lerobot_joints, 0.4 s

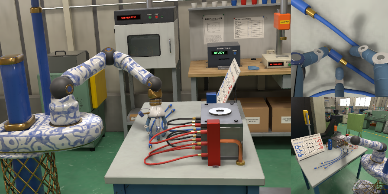R joints -57 71 -71 109 68 59 -139, 501 14 858, 1 -18 -98, -11 98 -18, 47, tips 0 -32 146, 28 15 146, -28 16 146. Torso joints 564. Base. Camera 536 -1761 1525, -4 97 -26, 100 3 -6
{"j1.pos": -56.9, "j2.pos": 70.5, "j3.pos": -71.1, "j4.pos": 108.9, "j5.pos": 68.4, "j6.pos": 58.9, "j7.pos": -138.8, "grip.pos": 33, "thumb_x.pos": 0.0, "thumb_y.pos": -32.1, "thumb_z.pos": 146.4, "index_x.pos": 27.8, "index_y.pos": 14.5, "index_z.pos": 146.3, "middle_x.pos": -27.6, "middle_y.pos": 15.9, "middle_z.pos": 146.4, "t1.pos": 564.2, "forward.pos": 0.0, "left.pos": 0.0, "turn_left.pos": 0.0}

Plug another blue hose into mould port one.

{"j1.pos": -57.8, "j2.pos": 71.1, "j3.pos": -71.1, "j4.pos": 109.1, "j5.pos": 68.5, "j6.pos": 58.0, "j7.pos": -138.1, "grip.pos": 22, "thumb_x.pos": 0.0, "thumb_y.pos": -21.1, "thumb_z.pos": 146.3, "index_x.pos": 17.8, "index_y.pos": 10.6, "index_z.pos": 146.3, "middle_x.pos": -18.5, "middle_y.pos": 11.0, "middle_z.pos": 146.4, "t1.pos": 563.8, "forward.pos": 0.0, "left.pos": 0.1, "turn_left.pos": 0.0}
